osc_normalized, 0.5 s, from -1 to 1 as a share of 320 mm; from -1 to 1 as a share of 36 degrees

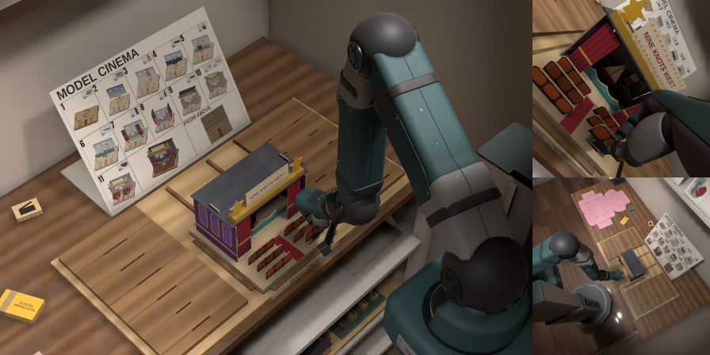R -57 -429 87, -26 -7 -96, 5 -100 6, 0, tips 15 39 124, 16 52 126, 6 45 63. Base. Camera 737 323 1380, -45 -52 -73, -75 66 0

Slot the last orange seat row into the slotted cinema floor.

[-0.001, -0.008, -0.016, -0.092, -0.018, -0.049, 1.00, 0.000, 0.000, 0.000, 0.000, 0.000, 0.000, 0.000, 0.000, 0.000, -0.001, 0.000, 0.000]
